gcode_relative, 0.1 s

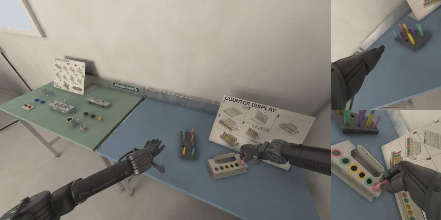R 378 -485 76, -11 -4 -99, 99 1 -11, 1, tips 12 31 104, 20 44 106, 5 46 105, -9 36 47, -18 36 43. L 462 -41 114, 8 -3 -100, -90 43 -9, 25, tips 46 -87 62, 23 -121 81, 4 -129 86, -15 -122 82, -33 -103 71. Base. Camera 135 -21 690, 74 -17 -65, -22 -98 0

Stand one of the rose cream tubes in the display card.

T1 G91 G1 X-1.4 Y1.9 Z-2.4 A0.2 B-1.4 C0.1 S0.0
